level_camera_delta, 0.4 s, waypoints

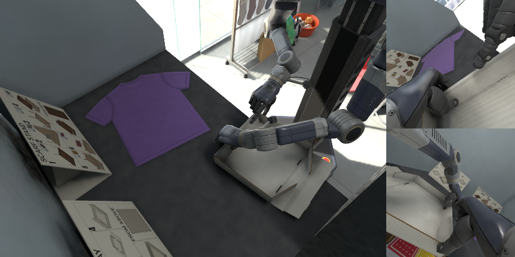R 215 900 684, -31 88 -36, -58 -47 -66, 69, tips 15 -10 122, 15 104 124, 6 43 74, -10 40 66, -21 39 60. L 96 946 595, -10 99 9, 74 14 -66, 15, tips 15 -25 124, 22 -55 126, 4 -56 125, -12 -57 121, -27 -58 109. Base. Camera 1738, -3 82 58, 100 4 0

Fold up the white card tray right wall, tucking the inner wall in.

R500500500500500500498t499502501i500501500m500500500r500500499l500500500 L505503497510500510503t500502500i500499500m500499500r500497500l500499500
